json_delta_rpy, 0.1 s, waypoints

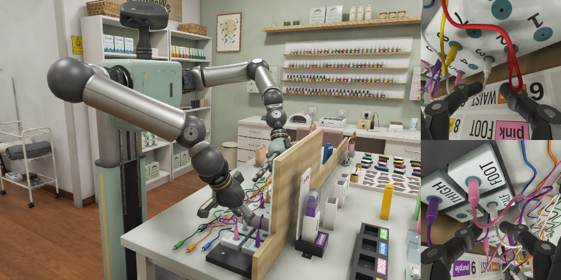R 605 -208 935, 14 57 -81, -93 35 8, 21, tips 0 -20 145, 23 97 134, 0 19 146, -23 100 131. L 654 23 974, 36 -45 -81, 71 70 -8, 21, tips 0 21 145, 23 -102 130, 0 -18 146, -23 -104 128. Base. Camera 915 -890 1323, -51 83 -23, 85 53 1

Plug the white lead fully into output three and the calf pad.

{"right": {"position": {"x": 12.0, "y": -16.7, "z": 14.0}, "rotation": {"roll": 0.3, "pitch": 0.9, "yaw": -0.1}, "grip": 0.16, "thumb": {"thumb_x": 0.0, "thumb_y": 0.3, "thumb_z": 0.6}, "index": {"index_x": 0.0, "index_y": 4.0, "index_z": -3.9}, "middle": {"middle_x": 0.0, "middle_y": -1.0, "middle_z": 0.0}, "ring": {"ring_x": 0.0, "ring_y": 3.0, "ring_z": -3.0}}, "left": {"position": {"x": -2.2, "y": 23.2, "z": 21.1}, "rotation": {"roll": 0.1, "pitch": 0.4, "yaw": -0.1}, "grip": 0.16, "thumb": {"thumb_x": 0.0, "thumb_y": -1.0, "thumb_z": 0.0}, "index": {"index_x": 0.0, "index_y": -1.1, "index_z": -0.9}, "middle": {"middle_x": 0.0, "middle_y": 0.5, "middle_z": 0.4}, "ring": {"ring_x": 0.0, "ring_y": 1.0, "ring_z": 1.0}}, "base": {"forward": 0.1, "left": -0.1, "turn_left": 0.0}}
